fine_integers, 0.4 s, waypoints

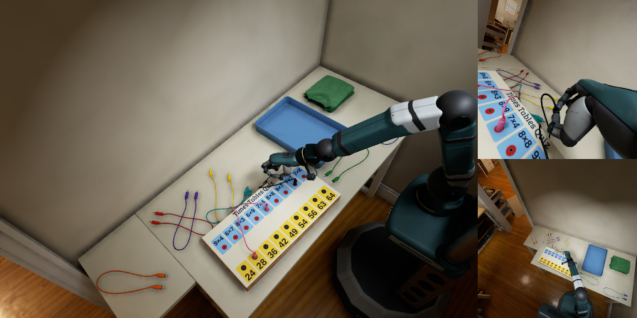R 548 313 146, 21 33 -92, 92 26 30, 1, tips 17 35 106, 19 58 109, 6 45 62. Base. Camera 155 825 1098, 45 -41 -79, -75 -66 -8
54756,31280,14619,-17933,-24718,-6150,130,1730,3531,10586,1911,5842,10851,640,4479,6239,0,0,0

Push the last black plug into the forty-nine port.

46022,35387,13451,-18044,-20020,-7029,0,1982,5214,9584,2194,4047,9633,641,4482,6230,0,1,0
